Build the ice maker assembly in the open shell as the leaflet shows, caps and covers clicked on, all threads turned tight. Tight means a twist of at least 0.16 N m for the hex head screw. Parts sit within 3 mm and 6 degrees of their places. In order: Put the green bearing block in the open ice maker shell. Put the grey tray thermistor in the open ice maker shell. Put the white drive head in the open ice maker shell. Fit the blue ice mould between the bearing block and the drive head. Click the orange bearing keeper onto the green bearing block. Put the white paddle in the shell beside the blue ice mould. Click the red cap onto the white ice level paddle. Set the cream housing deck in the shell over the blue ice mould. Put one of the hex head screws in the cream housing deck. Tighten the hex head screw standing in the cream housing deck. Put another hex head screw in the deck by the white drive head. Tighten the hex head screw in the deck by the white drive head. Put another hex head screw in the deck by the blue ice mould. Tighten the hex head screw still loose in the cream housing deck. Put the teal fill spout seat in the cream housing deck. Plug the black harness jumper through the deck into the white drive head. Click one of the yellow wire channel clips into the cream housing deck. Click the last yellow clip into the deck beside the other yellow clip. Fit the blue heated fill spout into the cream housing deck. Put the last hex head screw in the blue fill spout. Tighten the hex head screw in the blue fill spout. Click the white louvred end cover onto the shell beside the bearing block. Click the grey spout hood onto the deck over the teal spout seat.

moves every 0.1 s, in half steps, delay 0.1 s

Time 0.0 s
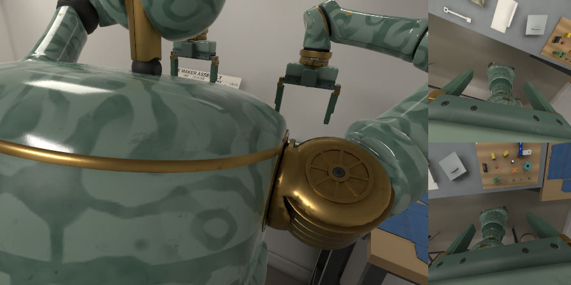C526 R561547399499600500592501462110e599504339 L489540431500600500593500462110e419498419

hold
R499494499 L499494499
R500482497e497484497 L500482497e500476489
R498468496e494466492 L498468496e498454482
R498454496e491452492 L498454496e499442477
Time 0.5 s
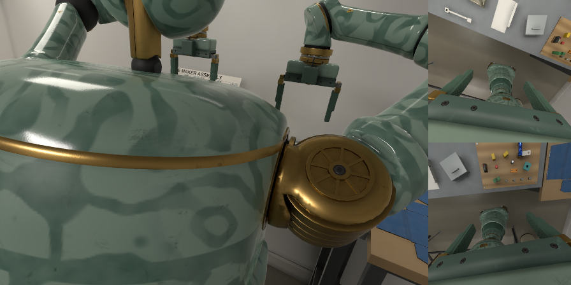C526 R561542399499600500592501462110e599501338 L489536430500600500593500462110e419493417

R498446496501500499500e488448492 L498446496501500499500e501442479
R499444499e488448492 L499444499e502444480
R500452500e490452493 L500450500e504450484
R500456500e491456495 L500456500e504454487
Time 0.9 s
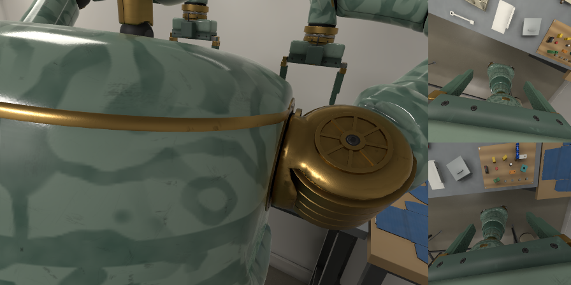C526 R560532399500600501592501462110e596490337 L489525430501600501593499462110e419481413

R500462500e494458495 L500462500e502458491
R500458500e491454495 L499458499e502456491
R500456500e491454495 L499456499e504454490
R499458499e493456496 L500458500e504456490
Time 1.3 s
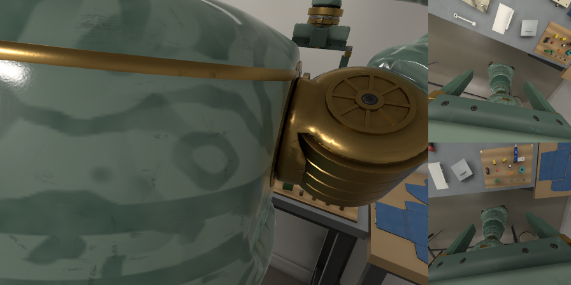C526 R561524399500600501592501462110e594481336 L489517430501600501593500462110e420472410

R499458499e493456496 L500460500e505458491
R500460500e493458496 L500460500e504460493
R501464501e494460497 L500464500e504462493
R500472500e496464499 L500472500e503466497
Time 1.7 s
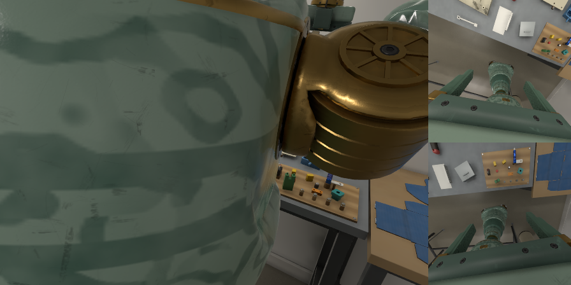C526 R561516399500600501592501462110e593472335 L489509430501600500593500462110e420463409

R500484500499500501500e499476499 L500484500500500500500e503476500
L500494500
hold
R500498500
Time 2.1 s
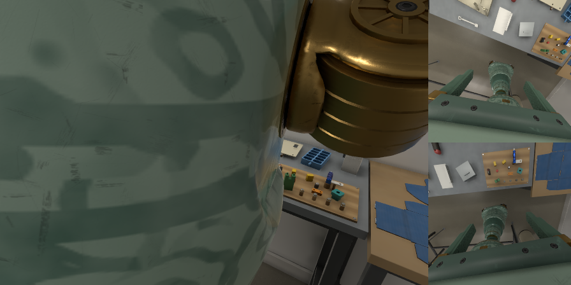C526 R561514399499600500592501462110e593469335 L489507430500600500593500462110e421461409

hold
hold
R499498499
R494502500500500503500
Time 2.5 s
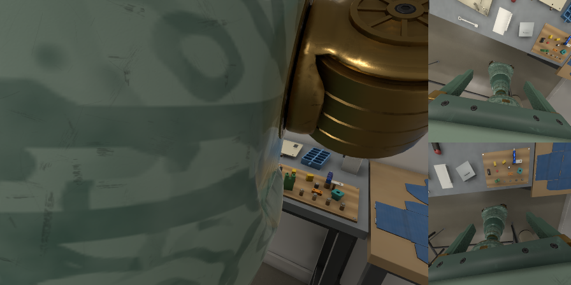C526 R561514399499600500592501462110e593469335 L489507430501600500593500462110e421461409

R489506500502500507500
R482510502503500514500e508508497
R475514504504500520500e510510495
R466514504504500525500e513516495
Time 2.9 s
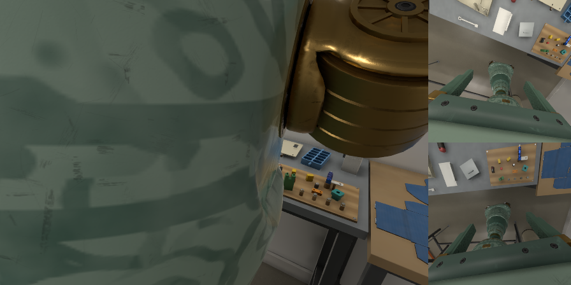C526 R556516400488599502592512462110e594471335 L489507430501600500593500462110e420460409

R458516504506502532500e517524494
R448514506506504541500e519528491
R441508508506508546500e519530491
R435500508506512552500e521530486
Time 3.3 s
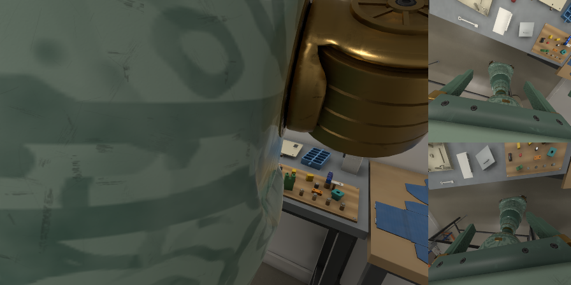C526 R547519401464593506585535460110e598476334 L489507430501600500593500462110e420460409

R432492511505518559500e523536484
R434480515503524565500e525540482
R440466521501532569500e526544478
R452452529497540574500e526546475
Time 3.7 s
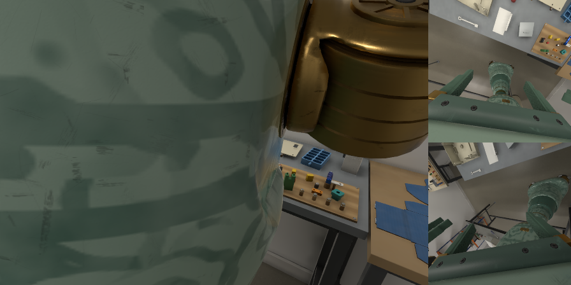C526 R534515405430569517554568450110e602483330 L489507431501600500593500462110e420460409

R468444538490548578500e524548474
R490438546485554581500e524548468
R518440555481560583500e523548464
R548448560474564585500e523548464
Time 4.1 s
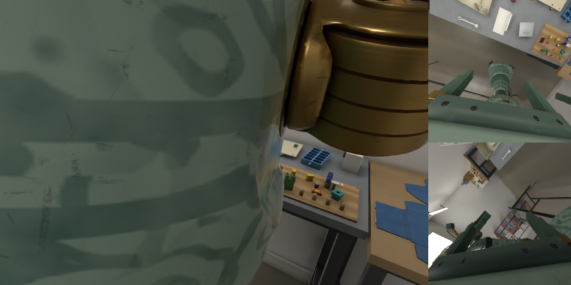C526 R531503414413526543490574434110e607493324 L489507430501600500593500462110e420460409

R577464563466570583500e520544458
R603490563458574581500e517540455
R622522553451574580500e515540454
R636554539445576577500
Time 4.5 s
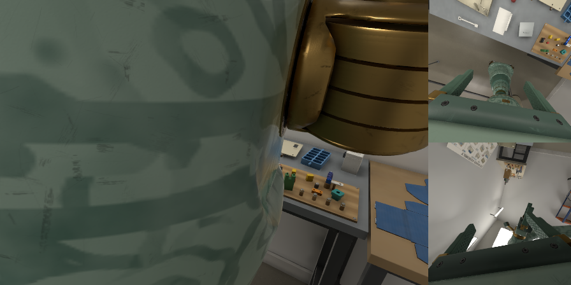C526 R551500427438499579424529441110e610501316 L489507430501600501593500462110e420460409

R642590520439576572500
R637614496436574566500e508532450
R626638470433570563500e506528449
R609654441429568557500e504522452
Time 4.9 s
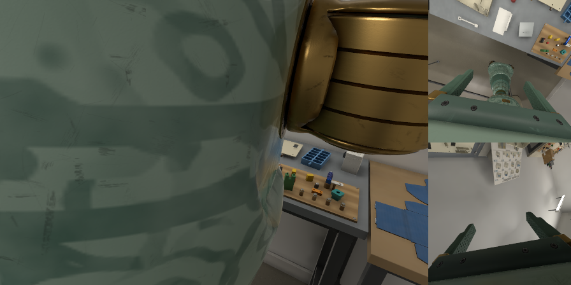C526 R582527425486526596408462497110e612508306 L489507430501600500593500462110e421461409

R590658414427564550500e501518455
R567654393427558544500e500514456
R546642376428552537500e500510456
R529628366429546532500e498508460
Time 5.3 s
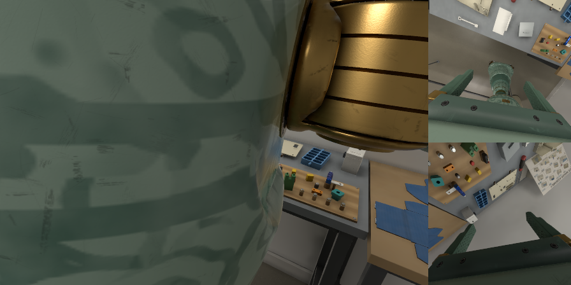C526 R594555407505564577428449548110e612511296 L489507430501600500593500462110e420460409

R516608362432538527500e497508465
R506586364437530521500
R498568370441524516500
R492552379447520513500
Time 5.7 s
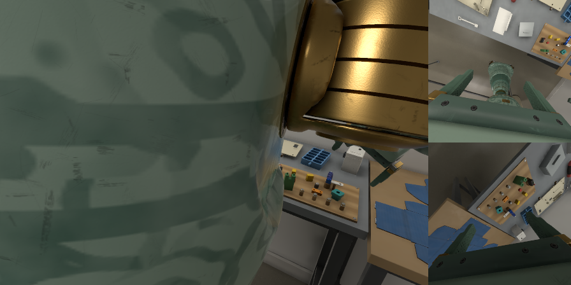C526 R595575376505593536452471583110e612511289 L489507430501600500593500462110e420460409

R490538390452514510500
R491526404459510509500
R491516418466508507500
R493510434472506504500
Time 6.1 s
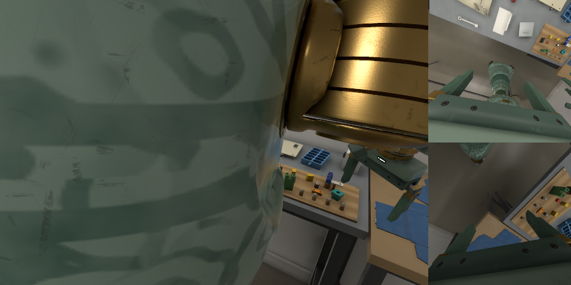C526 R594580359502599512460490591110e611510284 L489507430501600500593500462110e420460409

R494506451477504504500
R496502466485502502500
R498500482
R498500493497500500500
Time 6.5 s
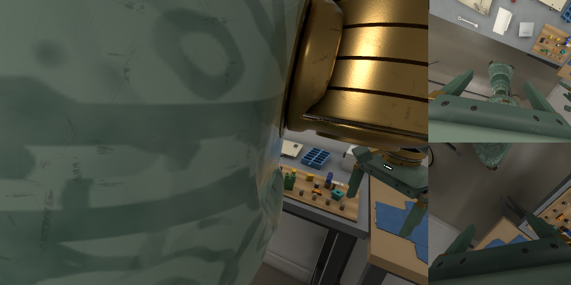C526 R593581351500600500461500592110e611510283 L489507430501600500593500462110e421460409

R499500499499500501500
hold
hold
hold
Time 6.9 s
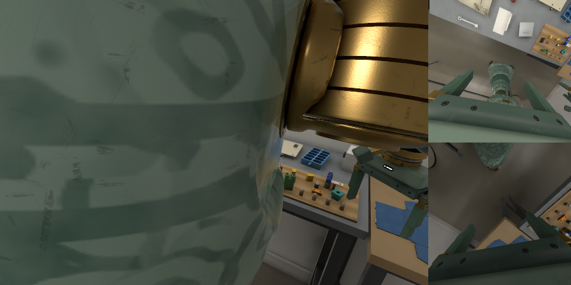C526 R593581351500600500461500592110e611510283 L489507430501600500593500462110e421460409

B502501498
B505502494
B509503490
B513503486
R500500500 B517504483
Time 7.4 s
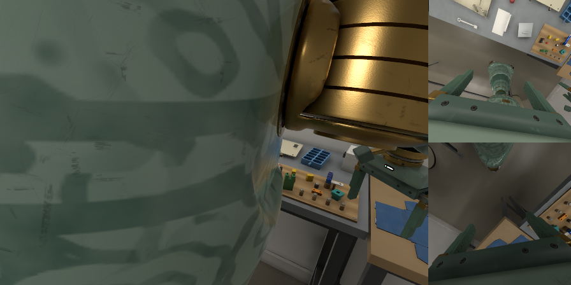C526 R594581351500600500463500593110e610510283 L492507433501600501592500460110e423460414

B520505480
B522506477
B525507474
B527508471
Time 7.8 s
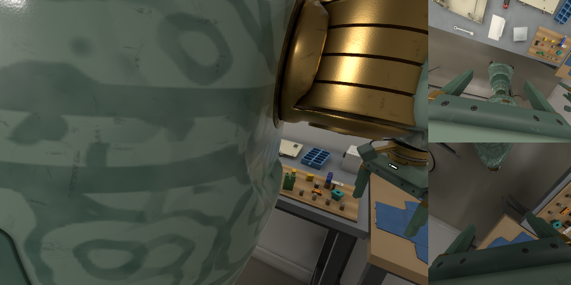C526 R597581353500600500469500595110e609510284 L501507440501600500589500455110e431460426

B529508469
B530508468
B531508467
B531508467
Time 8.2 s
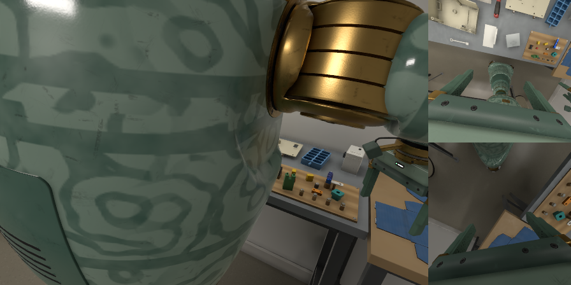C526 R602581354500600500478500597110e608510284 L514507450501600500585500447110e444460442

B532508467
B531508467
B530508468
B528508470
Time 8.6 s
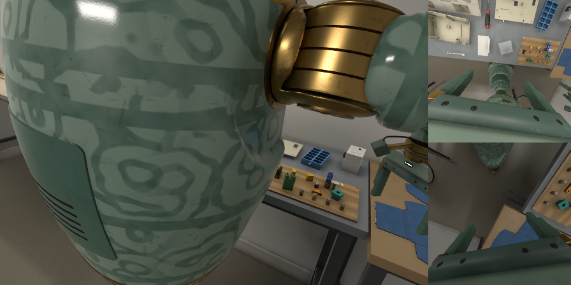C526 R608581355500600500488500599110e607510285 L531507460501600500579500438110e459460458

B527507472
B525507474
B522506477
B519505480
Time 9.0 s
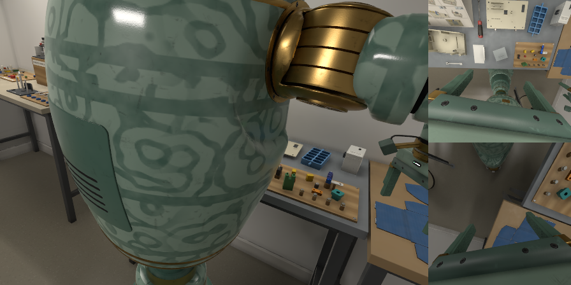C526 R612581355500600500495500600110e606510285 L542507465501600500574500433110e471460469

B515504483
B512504487
B508503491
B505501495
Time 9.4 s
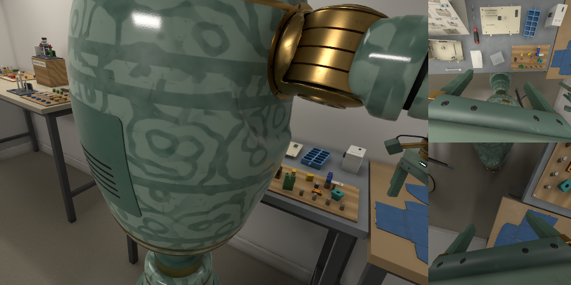C526 R615581355500600500500500600110e605510286 L550507468501600500571500430110e478460475

hold
hold
hold
hold
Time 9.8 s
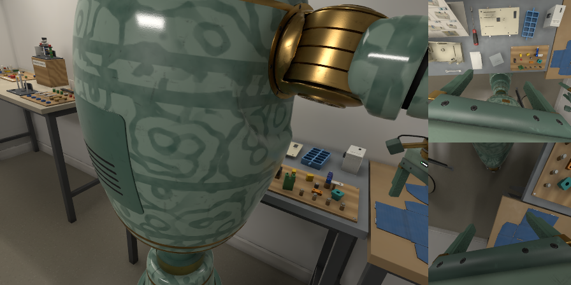C526 R615581355500600500500500600110e605510286 L551507468501600500571500429110e479460475

hold
hold
hold
hold
hold
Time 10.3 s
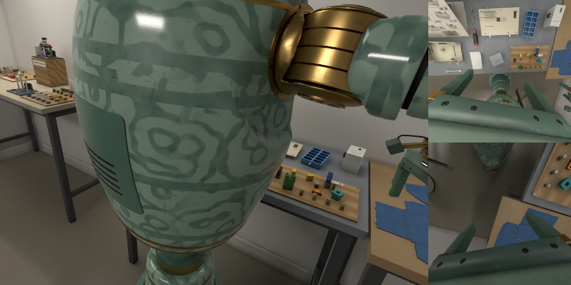C526 R615581355500600500500500600110e605510286 L551507468501600500571500429110e479460475

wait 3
L502492491500498500500
L506490481500494500500
L517506458500486500500
L527528438500478500460
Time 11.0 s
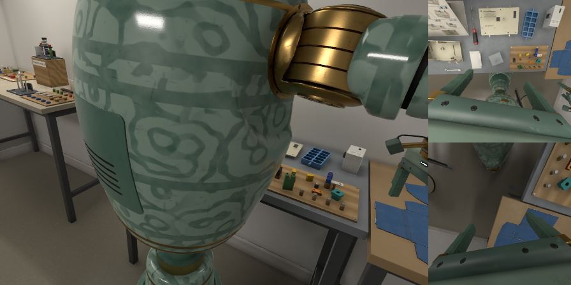C526 R615581355500600500500500600110e605510286 L552507464501600500574500433110e481459473

L534554422500472500460
L536574416500468500460
L535588418500470500476
L534594422499472499500
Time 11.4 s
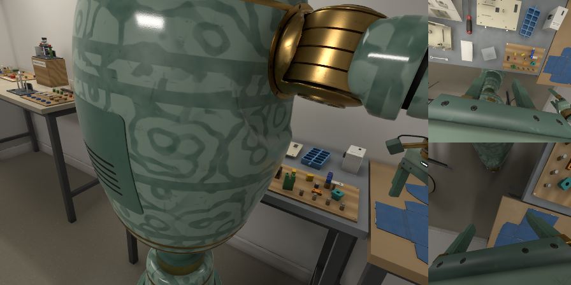C526 R615581355500600500500500600110e605510286 L559518450500600501585500448046e491460468

L530600427499474499500
L527606432499476499500
L526610440500478500500
L525614444500480500500
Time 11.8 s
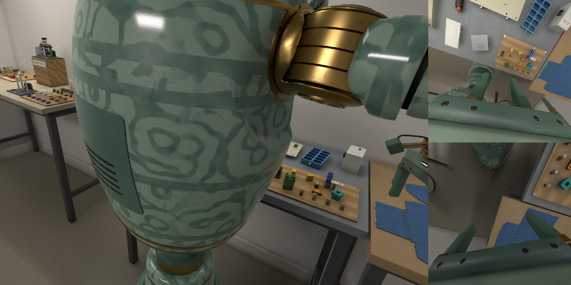C526 R615581355500600500500500600110e605510286 L565540435500600500593500464046e504466463

L522616450499482499500
L518618457499484499500
L514618467499488499500
L512614473500490497500
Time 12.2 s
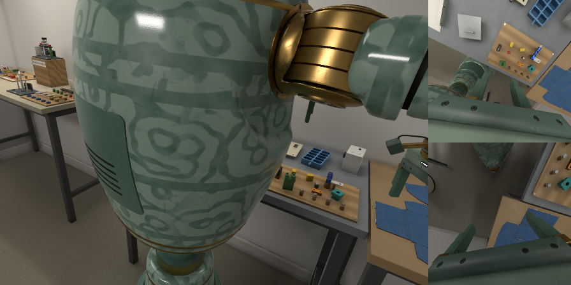C526 R615581355500600500500500600110e605510286 L570567425499600500597501477046e516478457

L509602478500492497500
L506592484e525572496
L504580490500498500500e514574505
L501568496500498500500e511560500
